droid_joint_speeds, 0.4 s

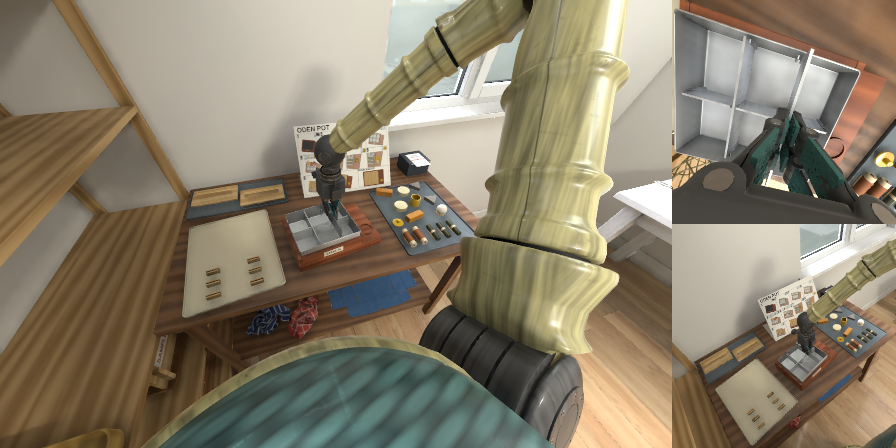R joints 148 37 10 122 -60 -44 47, 606 -338 120, 0 0 -100, -15 -99 0, 2. Torso joints 581. Head -33 46. Camera 118 -45 651, 59 -38 -72, -54 -84 0

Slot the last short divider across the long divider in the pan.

[-0.02, -0.01, 0.00, 0.00, 0.00, 0.02, 0.01, 1.00, 0.000, 0.00, 0.00]
